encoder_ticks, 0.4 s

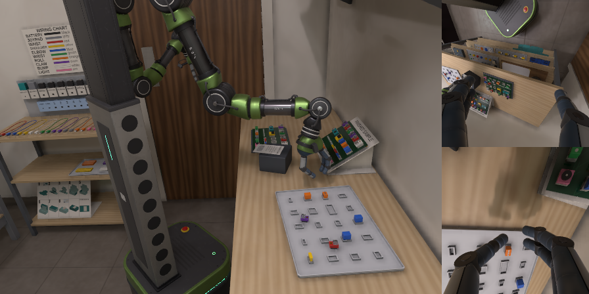R joints 56 13 77 -17 -109 -32, 325 -623 70, 20 -19 -96, 88 -40 26, 23, tips 0 -21 146, 12 19 147, -12 20 146. L joints 6 -3 130 0 -101 -132, 441 190 270, 0 -48 -88, 68 64 -36, 126, tips 0 75 145, 12 -74 147, -12 -74 147. Torso joints 754. Base. Camera -517 -1174 679, 54 71 -44, 76 -64 -10
2686,2201,2924,1854,807,1682,23,0,-21,146,12,19,147,-12,20,146,2113,2009,3525,2047,904,549,126,0,75,145,12,-74,147,-12,-74,147,754,0,0,2048

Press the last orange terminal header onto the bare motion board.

2768,2371,2645,1881,775,1761,23,0,-21,146,12,19,147,-12,19,146,2113,2010,3524,2046,904,549,126,0,75,145,12,-74,147,-12,-74,147,754,0,0,2048
